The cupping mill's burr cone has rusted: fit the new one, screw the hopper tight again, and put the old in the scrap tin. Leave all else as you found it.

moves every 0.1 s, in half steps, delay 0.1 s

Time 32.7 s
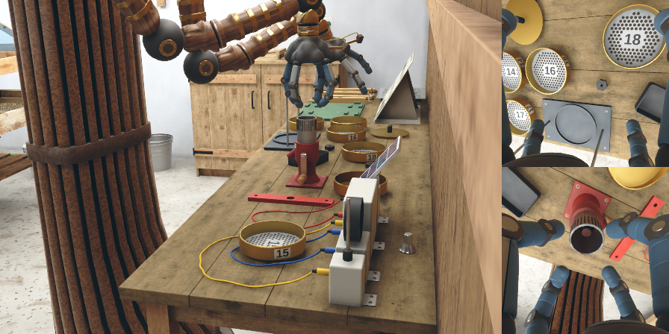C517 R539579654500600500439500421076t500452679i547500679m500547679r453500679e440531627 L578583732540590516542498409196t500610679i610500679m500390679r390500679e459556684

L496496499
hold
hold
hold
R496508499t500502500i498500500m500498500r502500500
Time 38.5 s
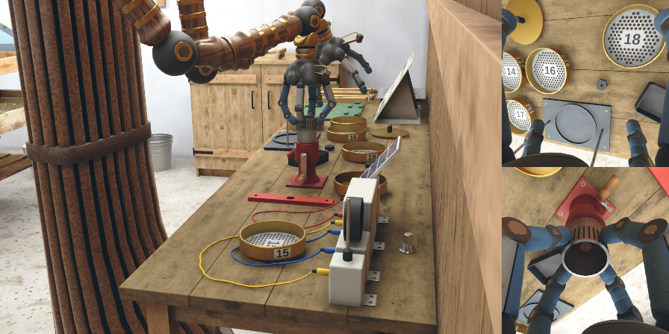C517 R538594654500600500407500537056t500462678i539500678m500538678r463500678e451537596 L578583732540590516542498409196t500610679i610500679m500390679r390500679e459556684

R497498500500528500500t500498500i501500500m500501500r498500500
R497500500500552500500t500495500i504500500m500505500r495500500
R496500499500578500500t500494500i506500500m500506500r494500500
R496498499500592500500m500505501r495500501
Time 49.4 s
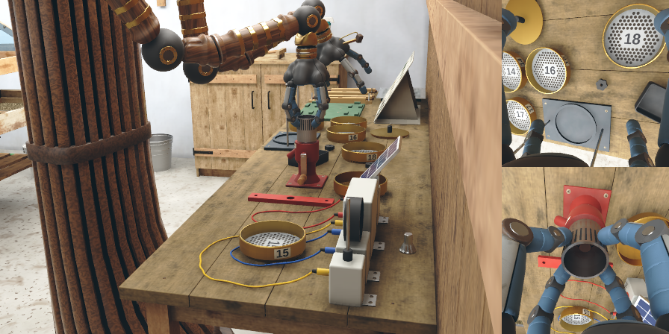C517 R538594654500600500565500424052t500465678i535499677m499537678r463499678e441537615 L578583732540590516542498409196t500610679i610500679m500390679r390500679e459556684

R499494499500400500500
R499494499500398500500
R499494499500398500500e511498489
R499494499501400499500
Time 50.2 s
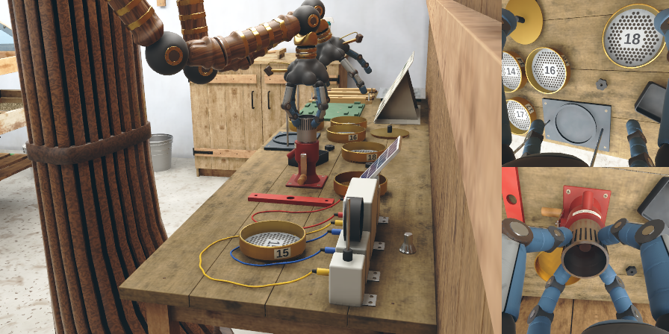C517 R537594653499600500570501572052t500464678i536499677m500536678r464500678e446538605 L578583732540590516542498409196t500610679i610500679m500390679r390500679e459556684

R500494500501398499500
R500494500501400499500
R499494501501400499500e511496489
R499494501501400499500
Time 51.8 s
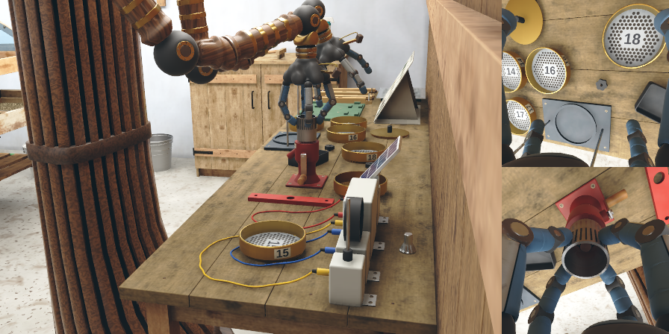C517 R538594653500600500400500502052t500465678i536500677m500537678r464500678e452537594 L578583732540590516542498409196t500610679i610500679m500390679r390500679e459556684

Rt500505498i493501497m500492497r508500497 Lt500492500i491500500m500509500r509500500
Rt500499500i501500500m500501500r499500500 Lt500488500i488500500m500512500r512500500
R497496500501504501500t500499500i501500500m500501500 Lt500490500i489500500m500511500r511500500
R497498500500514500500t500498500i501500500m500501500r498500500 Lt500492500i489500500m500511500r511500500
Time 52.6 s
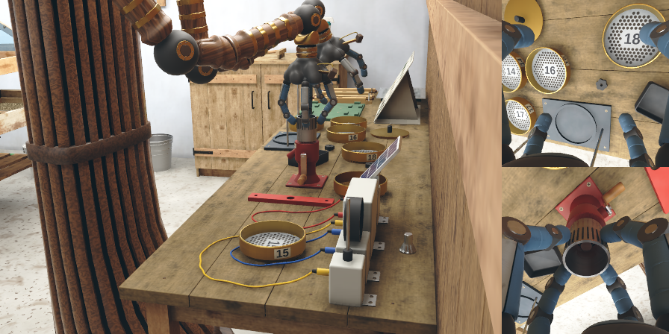C517 R538593653500600500403500525061t500460678i540499678m500540679r460500678e452537595 L578583732540590516542498409161t500593679i588500679m500412679r412500679e459556684

R496498499500598500500t500497501 Lt500492500i489500500m500511500r511500500
R496498499500600500500 Lt500491500i488500500m500512500r512500500
R497498500500600500500i501500501 Lt500491500i489500500m500511500r511500500
R499498499499600499500e492500525 Lt500491500i495500500m500505500r505500500
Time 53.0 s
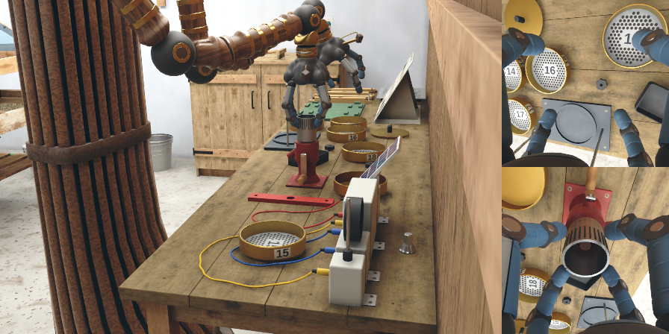C517 R538594653500600500454500589071t500455679i545500678m500545679r455500678e449538599 L578583732540590516542498409134t500581679i572500679m500428679r428500679e459556684

R497498500500600500500 Lt500491500i496500500m500504500r504500500
R496498501500600500500 Lt500491500
R499498499500600500500 Lt500500499i494500499m500506499r506500499
R497498497500600500500 Lt500493499i485500498m500515498r515500498
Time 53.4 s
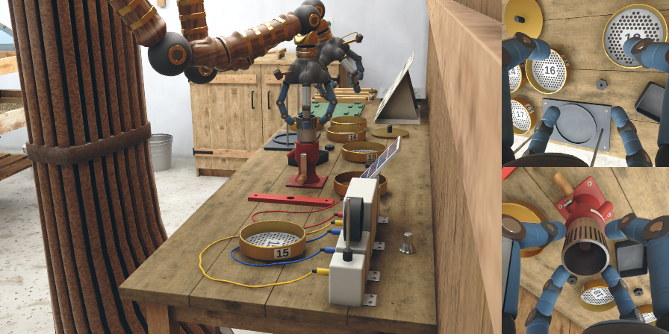C517 R538594654500600500530500595071t500455679i546500679m500545679r455500678e447538604 L578583732540590516542498409118t500570679i567500679m500433679r433500679e459556684

R497498497500600500500 Lt500498500i499500500m500502500r502500500
R497498500500600500500 Lt500497501i505500501m500495501r495500501
R497498500500600500500
R497498500500600500500e493494527 Lm500495500r495500500
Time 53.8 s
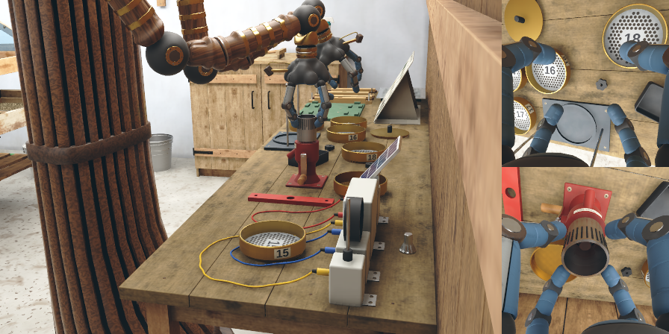C517 R538594653500600500589500546071t500455679i546500679m500545679r455500678e445538607 L578583732540590516542498409112t500568679i565500679m500436679r436500679e459556684

R497498500500602500500
R497498500500602500500
R497498497500600500500
R496498499500600500500 Lt500500499
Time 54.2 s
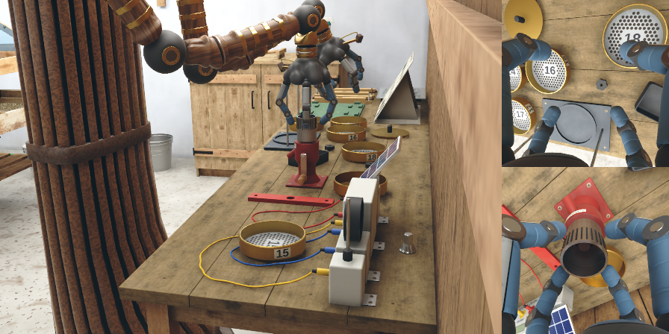C517 R538594653500600500595500469071t500455679i546500679m500545679r455500678e443537612 L578583732540590516542498409115t500568679i567500679m500433679r433500679e459556684

R496498499500600500500
R497498500500600500500
R499498499500600500500
R497498500500600500500e493490530
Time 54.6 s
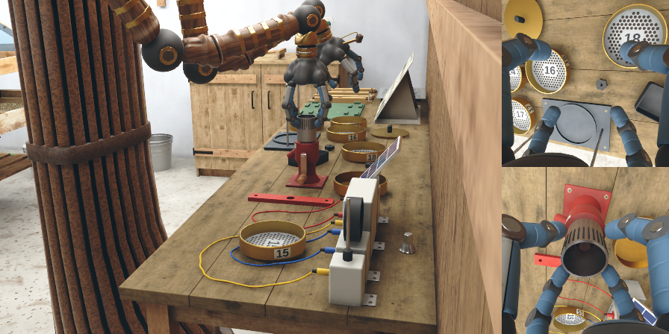C517 R538594653500600501545501411071t500455679i546500679m500545679r455500678e441537616 L578583732540590516542498409115t500567679i567500679m500433679r433500679e459556684

R497498500499592499500
R497498500499556499500
R496498499500518500500
R496498499500502500500
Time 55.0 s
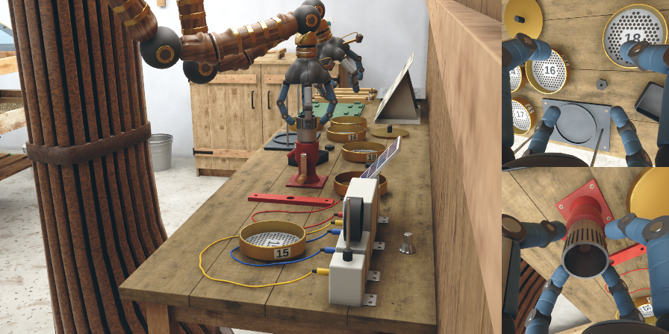C517 R538594654500600500493500400071t500455679i546500679m500545679r455500678e439536620 L578583732540590516542498409115t500567679i567500679m500433679r433500679e459556684

hold
Rt500504500i496500500m500497500r502500501 Lt500497500i497500499m500503500r503500500
R497498500500496500500t500509500i491500500m500491500r507500501 Lt500492500i491500499m500508500r508500500
R497498500500494500500t500506500i495500500m500495500r505500500 Lt500488500i488500500m500512500r512500500
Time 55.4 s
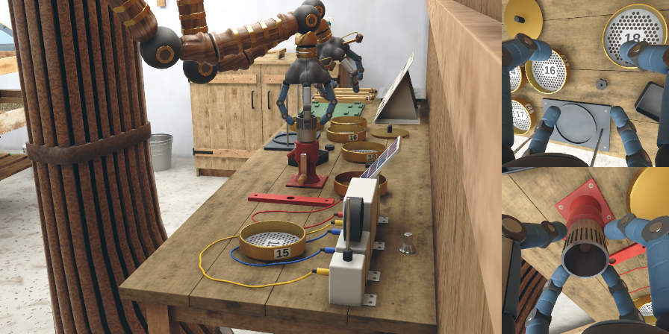C517 R538594653500600500493500400064t500459679i542500679m500543679r457500679e439536620 L578583732540590516542498409110t500564679i564500678m500435679r435500679e459556684

R499498499500496500500t500507498i490500497m500490497r510500497 Lt500488500i488500500m500512500r512500500
R497498497500494500500t500503500i497500500m500497500r503500500 Lt500489500i489500500m500512500r512500500
R496496499500486500500t500504500i495500500m500500501r500500501 Lt500489500i488500500m500512500r512500500
R497494500500474500500t500505498i493500497m500493497r507500497 Lt500489500i488500500m500512500r512500500
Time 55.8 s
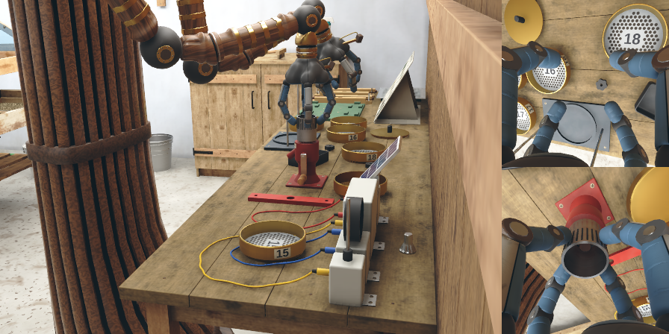C517 R538594653500600500498500400056t500463679i537500679m500539679r461500679e440536620 L578583732540590516542498409084t500551679i552500679m500448679r448500679e459556684

R499496499500452500500t500513494i481500491m500480491r520500491 Lt500489500i489500500m500512500r512500500
R497494497501428499500t500519490i472499485m500470485r530500485 Lt500489500i488500500m500512500r512500500
R496492499501412499500t500519490 Lt500489500i488500500m500512500r512500500
R497492500499404499500t500520490i473500486r529501486 Lt500489500i488500500m500512500r512500500
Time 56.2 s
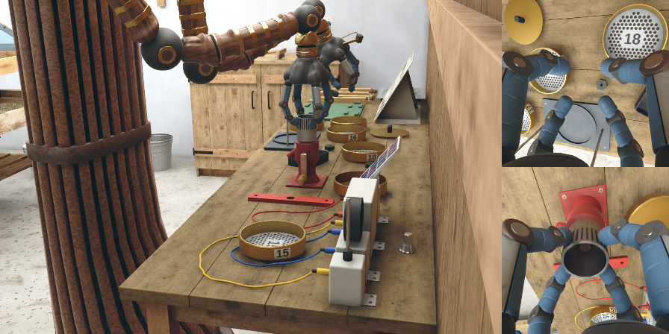C517 R538594653500600500541500409052t500464678i535500678m500536678r464499678e440536617 L578583732540590516542498409055t500537679i538500679m500462679r462500679e459556684

R499492499500400500500r528501486 Lt500495498i493500497m500508497r508500497
R499492499501398499500 Lt500499500i498500500m500502500r502500500
R499492499501400499500 Lt500499500i497500499m500503499r503500499
R499492499500400500500 Lt500491497i487500495m500513495r513500495
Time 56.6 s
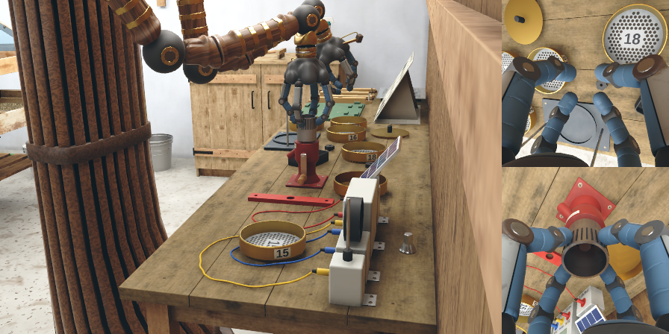C517 R538594653500600500596500473052t500465678i535500678m500536678r464500678e443538611 L578583732540590516542498409040t500530678i529500678m500471678r471500678e459556684

R499492499500398500500e513496490 Lt500500501i500500501m500501501r501500501
R499492499500400500500 Lt500499499i498500499m500502499r502500499
R500492500500400500500 Lt500494497i492500496m500509496r509500496
R500492500501398499500 Lt500500501i503500502m500497502r497500502
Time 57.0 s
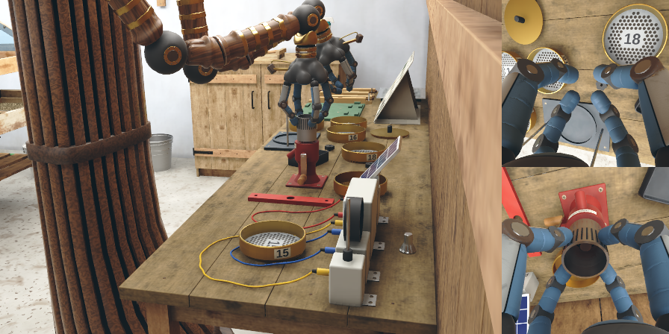C517 R538594653500600499587500549052t500465678i535500678m501536678r464500678e445538607 L578583732540590516542498409028t500525677i523500676m500478676r478500676e459556684

R500492500501400499500 Li505500503
R500492500500400500500
R500492500500400500500 Lm500496501r496500501
R500492500500400500500
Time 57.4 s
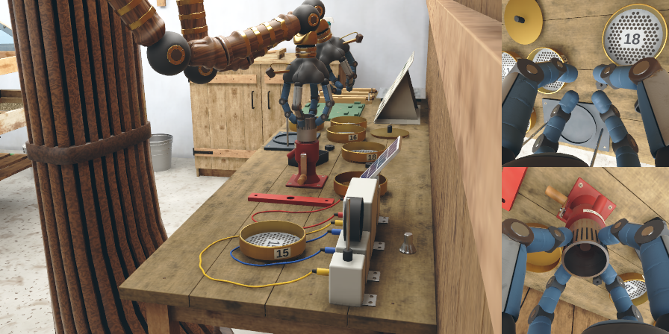C517 R538593653500600500527500596052t500465678i535500678m501536678r464500678e447538603 L578583732540590516542498409035t500527679i527500679m500473679r473500679e459556684

R500492500501398499500
R500492500503398500500e513496490
R499492501500400500500i472501486m498472486
R499492501500400500500
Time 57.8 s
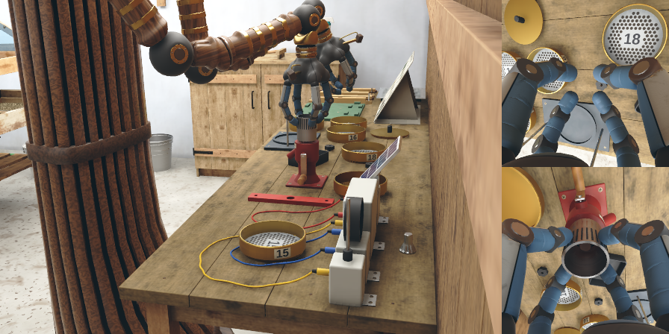C517 R538593653500600500460500591052t500465678i535500678m501536678r464500678e449538600 L578583732540590516542498409035t500527679i527500679m500472679r472500679e459556684

R499492501500398500500
R499492501501398499500
R499492501501400499500
R499492501500408500500
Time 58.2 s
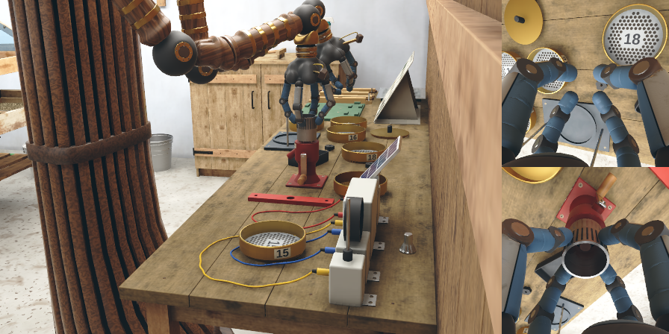C517 R538593653500600500404500527052t500465678i535500678m501536678r464500678e452537595 L578583732540590516542498409036t500527679i527500679m500472679r472500679e459556684

R497496500500442500500
hold
hold
hold
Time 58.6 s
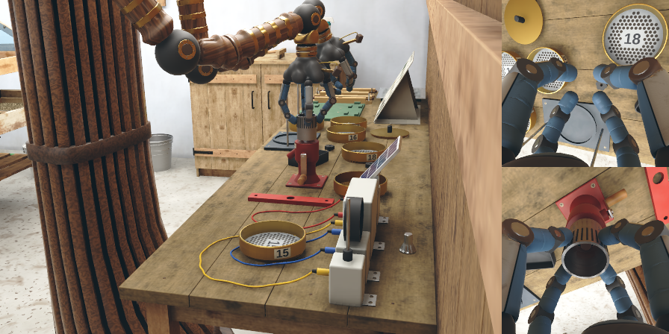C517 R538593653500600500400500501052t500465678i535500678m501536678r464500678e453537593 L578583732540590516542498409036t500527679i527500679m500472679r472500679e459556684

R497480500
R496462499501500499500 L497496497
R496436496506502491500 L490496487
R494418492508506483500e480516492 L482494470499502499500
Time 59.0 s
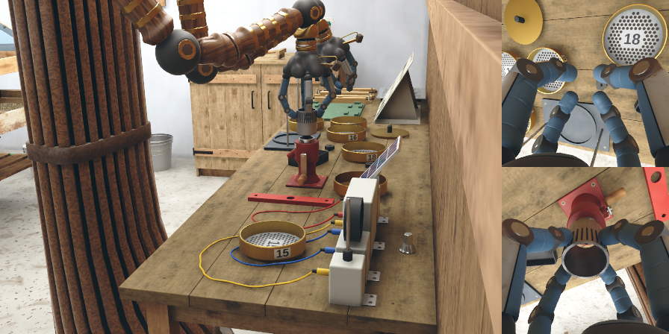C517 R538585653503600502400503502052t500465678i535500678m500536678r464500678e453537592 L577583731540590516542498409036t500527679i528500679m500472679r472500679e458556684

R487432470511508477500e455530480 L469492446497508500500
R481460448513510473500 L460488427499510501500
R479482428513514470500 L454488415499510501500
R477496418513516473500 L453490411496512501500
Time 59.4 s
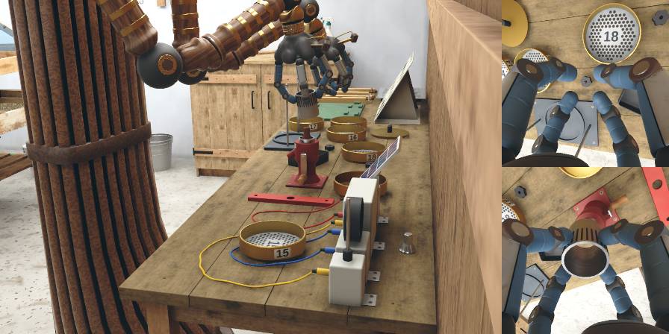C517 R536575646521597509402520509052t500465678i535500678m500536678r464500678e443544588 L571582719540591513537497407036t500527679i528500679m500472679r472500679e450556684

R477508410513516476500 L453490411494512503500
R477518404510518479500 L453492411494512503500
R477526404507520484500 L453492414494512500500
R477534407504520493500t500519491i472502486m497472486r528499486 L453492414494512500500
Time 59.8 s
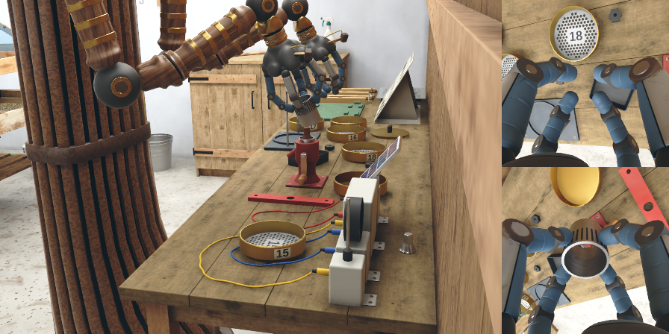C517 R532578623540591514410536527052t500465678i535500678m500537678r464500678e413554579 L559580696541591506528494404036t500527679i528500679m500472679r472500679e434555685

R480540410500518500500 L453492411494512503500
R483546412499518507500 L454494410494512506500
R483552412499518513500 L456496411494512511500
R484556417497516517500 L456496411496512516500
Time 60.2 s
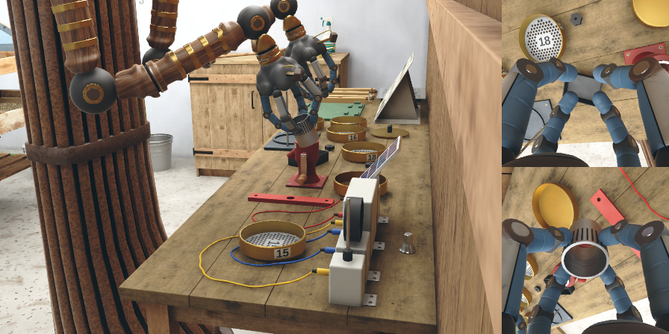C517 R528589602538592509413531539052t500465678i535501678m499537678r464500678e404556577 L549578676537593499519492402036t500527679i528500679m500472679r472500679e428553686

R484558419496516524500 L456498411496512518500
R486560424496514527500 L456504414496510521500
R487566428496514527500 L464526428499510524500
R486572438494512528500 L473548445500510523500
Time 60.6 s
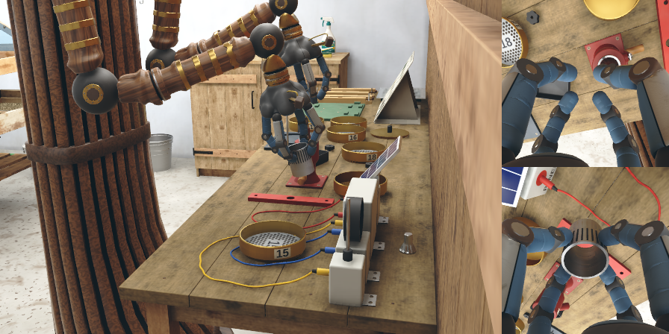C517 R525601587522597504414518547052t500465678i535501678m499536678r464500678e407555575 L541580659524597496513492401036t500527679i528500679m500472679r472500679e431554686

R493580456496510527500i473500486m499472486r528501486 L484548470500506517500
R496584476497508523500 L493534490501502510500
R497570492499506516500 L499518499
R497548500499502510500 L499504501499500501500
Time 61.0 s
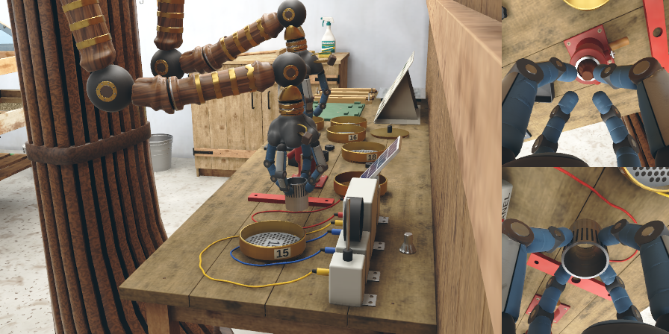C517 R524622578502600501416501554052t500465678i535500678m500536678r464500678e418553573 L538590653513599496510495401036t500527679i528500679m500472679r472500679e434555685

R496532501
R497520500
R497510500
hold
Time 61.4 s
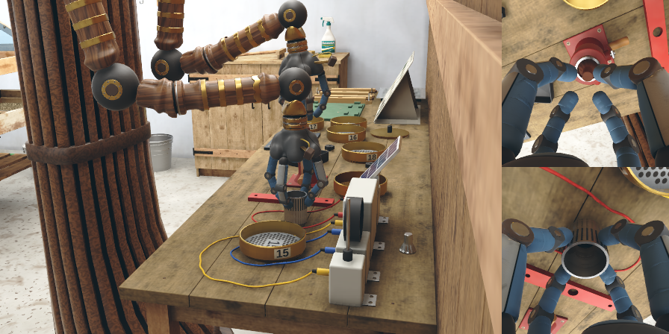C517 R523627578500600500415500553052t500465678i535500678m500536678r464500678e419553573 L538589653513599496511494401036t500527679i528500679m500472679r472500679e435555685

hold
hold
L499508499501500504500t500499499i498500499m500502499r502500499
L497520497503500508500t500494497i491500496m500509496r509500496
L499534499504500513500t500499499i498500499m500502499r502500499
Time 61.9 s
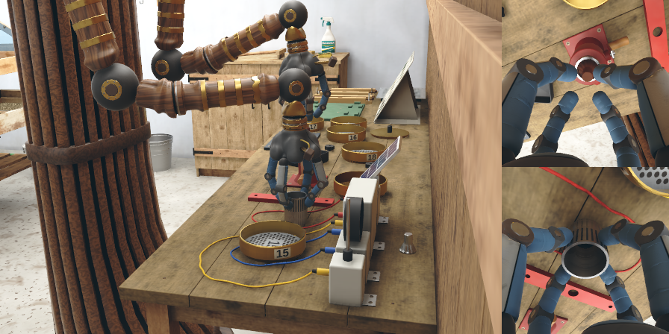C517 R523627578500600500415500553052t500465678i535500678m500536678r464500678e419553573 L538590653512599496511495401035t500527679i527500679m500473679r473500679e435555685

L499540499506500514500t500494498i492500496m500509496r509500496
L499536499504500513500t500490495i486500492m500514492r514500492
L499528499503500508500t500487493i481500489m500519489r519500489
L497514500t500505504i508500505m500491505r491500505
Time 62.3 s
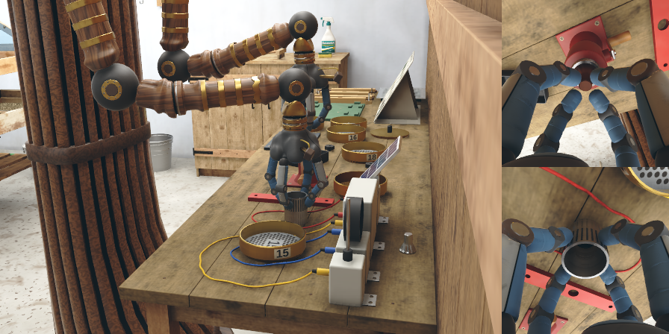C517 R523627578500600500415500553052t500465678i535500678m500536678r464500678e419553573 L538599653501600499511499401018t500520675i518500674m500483674r483500674e440556683

Lt500506503i506499504m500495504r496500503
Lt500500501i498499500m500502500r503500499
Lt500503502i505500503m500495503r495500503
Rt500514493i479501490m498478490r522501490 Lt500501502i504500503m500497503r496500503
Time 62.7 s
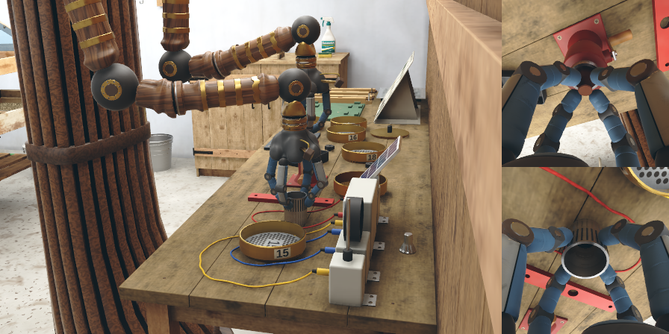C517 R523627578500600500415500553052t500465678i535500678m500536678r464500678e419553573 L537601653500600500511500401022t500522677i520500676m500480676r481500675e441556683

Rt500505498i493500497m499492497r508500497 Lt500499502i502500504m500498504r497500504
Rt500499500i501500500m500501500r499500500 Li498500501m500503501r502500501
Rt500499500i501500500m500501500r499500500 Lt500495500i495500500m500505500r504500500
Rt500499500i501500500m500501500r499500500 Lt500495500i494500500m500506500r505500500
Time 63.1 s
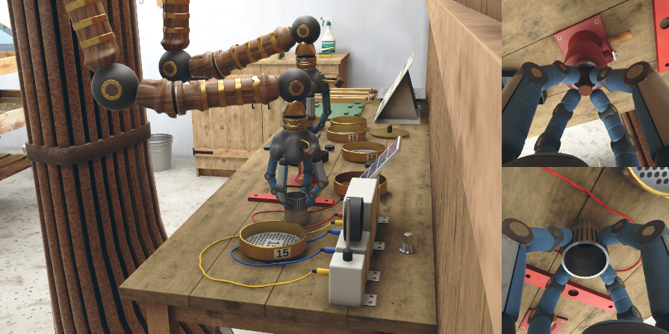C517 R523627578500600500415500553055t500463678i537500678m500538678r462500678e419553573 L537601653500600500511500401021t500520679i521500679m500479679r479500679e441556683

Rt500498500i502500500m500502500r498500500 Lt500495500m500505500r504500500
Rt500494500i506500500m500505500r495500500 Lt500495500i495500500m500506500r505500500
Rt500493500i507500500m500507500r493500500 Lt500501500i499500500m500501499r505500500
Rm500505500r495500500 Lt500498499i497500498m500504498r502500499
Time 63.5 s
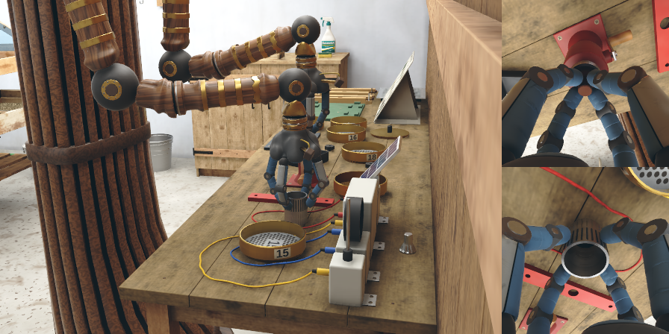C517 R523627578500600500415500553060t500460678i539500678m500540678r460500678e419553573 L538601653500600500511500401014t500516680i517500680m500483680r482500679e441556683

Lt500490494i486500492m500515491r512500493
Lt500482489i475500484m500526484r522500485
Lt500478486i469501479m500532478r529500480
R497496500 L497494500i470501480
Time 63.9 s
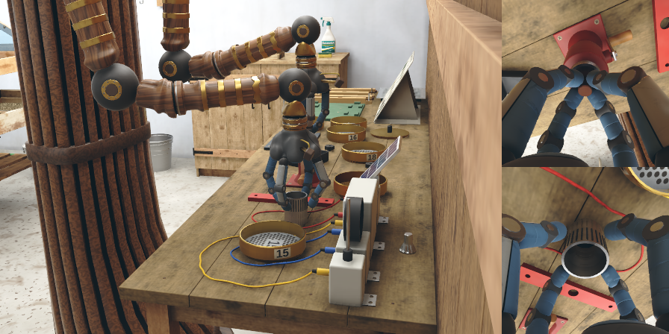C517 R523627578500600500415500553071t500455679i545500678m500545679r455500679e419553573 L538601653500600500511500401012t500515679i516499679m500484679r484500678e441556683

R497484500 L497480500499500499500
R497468497499502499500 L497462500497500494500m501531479
R497440494499504493500 L497440503496500484500i471501481
R496418490497506486500 L500426511493500473500
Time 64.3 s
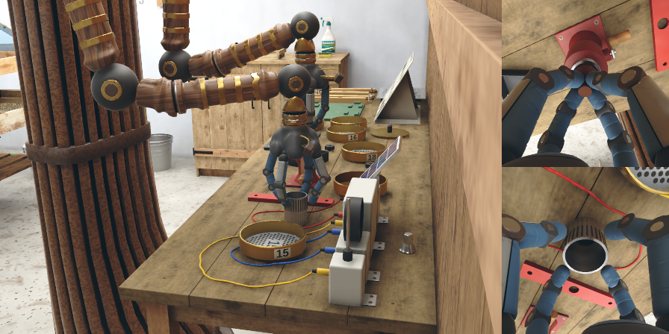C517 R523622578501600499416501554071t500455679i545500678m500545679r455500679e417553573 L538595653504600498511498401011t500515678i515499678m499484679r485500678e439555684

R497408480494508477500 L514440542497500472500
R503408469493512473500 L533464575503500475500
R518420453494516475500 L543484590506498477500
R532434439496518476500 L547494595507498482500
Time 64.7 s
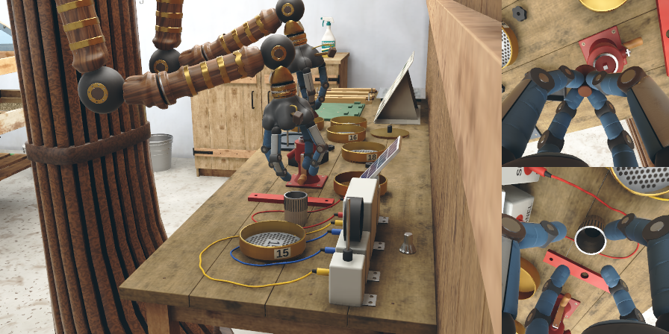C517 R524604574516599496421516559071t500455678i545500678m500545679r455500679e410555574 L542584662522598497510495401011t500515678i515499678m499484679r485500678e433554685

R541446431497520477500 L547496597508500483500
R546452425500520477500 L546496596510500484500
R548458426503518480500 L546496596508498486500
R552462428503518483500 L546496596508498489500
